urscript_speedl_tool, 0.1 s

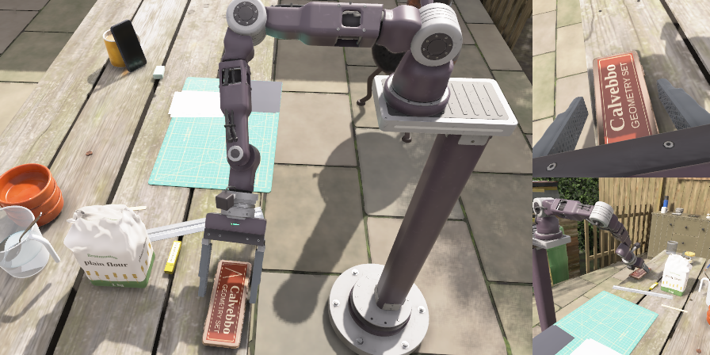R -72 730 374, -12 64 -76, -99 -5 11, 84. Camera 768, 0 74 67, 100 0 0

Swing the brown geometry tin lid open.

speedl(in_tool([-0.012, 0.002, 0.013, 0.00, 0.00, 0.00]), a=5)
rq_move(70)
